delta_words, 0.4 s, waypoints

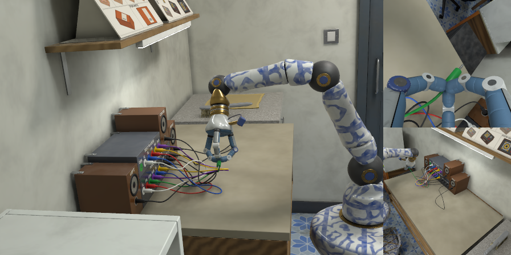R 42 528 1285, -9 83 -54, -95 -24 -21, 1, tips 0 -9 133, 5 3 130, -7 7 133. Base. Camera 687, -3 30 95, 100 8 0

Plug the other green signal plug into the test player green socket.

R left 49 up 5 away 4 tipnear 2 cw 30 close 1t500509493i493496494m513491488 B500500500
